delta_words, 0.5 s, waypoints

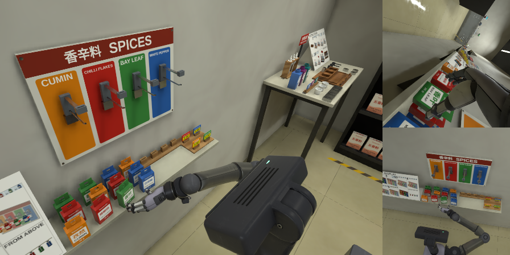R -159 691 505, -79 42 45, -50 0 -87, 81, tips 12 -7 104, 18 86 105, 4 86 105, -11 86 102. Base. Camera 1522, 3 58 81, 100 -4 0

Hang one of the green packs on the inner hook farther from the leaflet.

R left 6 down 7 away 3 tipaway 0t500500500i500500500m500500500r500501500 B500500500
